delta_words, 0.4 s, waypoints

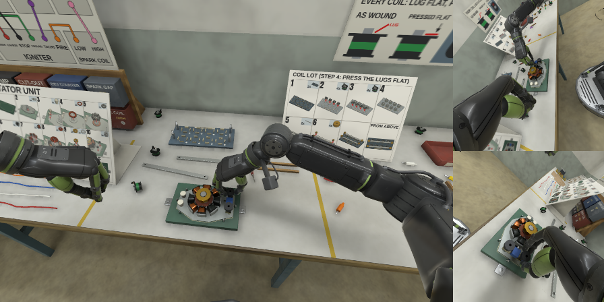R 10 511 332, 0 100 1, -100 0 6, 21, tips 15 26 124, 24 61 126, 6 63 126, -10 40 66, -22 39 59. L -278 371 231, 0 100 0, -90 0 -45, 0, tips 16 -46 123, 24 -50 126, 6 -47 124, -10 -42 58, -22 -41 53. Base. Head -6 46. Camera 1377, 0 72 70, 100 0 0

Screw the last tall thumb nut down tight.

R left 1 down 1 away 2 cw 44 tipleft 1 close 17t502517496i498491497m499491496r500500495l501501497 L right 0 tipaway 0t501494498i499505498m500502499r500500500l500500500 B500500500 E500500
